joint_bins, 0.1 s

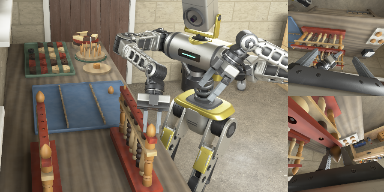R joints 99 -7 -96 67 76 -55 41, 543 189 266, 49 41 -77, -65 76 0, 31. L joints -16 100 52 122 117 -81 4, 367 274 395, 41 -34 -85, 64 77 0, 110. Torso joints 394. Base. Camera 1392 913 918, -67 -61 -43, -69 72 6

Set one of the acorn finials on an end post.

128 128 128 128 128 128 128 103 128 128 128 128 128 128 128 255 128 128 128 128
